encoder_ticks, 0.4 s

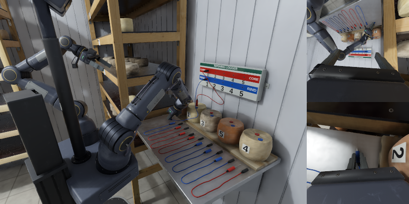R joints -4 52 -4 79 25 48 80, 578 -64 896, 6 58 -81, 99 -11 0, 12. L joints -31 -39 8 113 4 64 -17, 230 104 1292, 52 -63 -58, 77 64 0, 110. Torso joints 519. Base. Camera -213 -681 1404, 67 65 -36, 68 -73 -5
2007,2641,2002,2941,2333,2596,2961,12,1695,1607,2144,3338,2094,2778,1853,110,519,0,0,2048

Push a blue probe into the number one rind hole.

1908,2537,1942,2983,2238,2588,2991,0,1695,1606,2145,3338,2094,2779,1853,110,519,0,0,2048
